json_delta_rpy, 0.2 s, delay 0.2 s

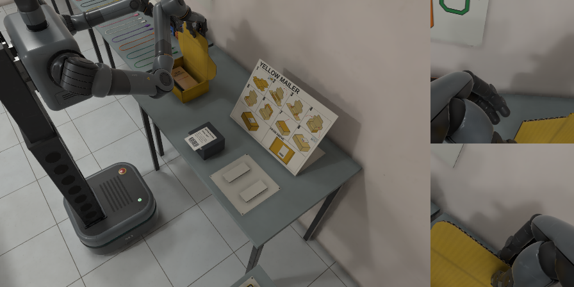R 661 37 263, 4 -1 -100, 100 3 4, 0, tips 17 38 123, 24 51 124, 6 52 123, -13 52 121. L 648 238 188, 8 -75 -65, -98 -17 7, 31, tips 17 -23 123, 26 -70 125, 6 -70 124, -15 -70 121. Base. Camera -12 -1083 1125, 35 50 -79, 83 -56 1

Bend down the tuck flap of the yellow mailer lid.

{"right": {"position": {"x": -4.6, "y": -0.2, "z": -0.4}, "rotation": {"roll": 0.2, "pitch": -8.3, "yaw": 0.0}}}
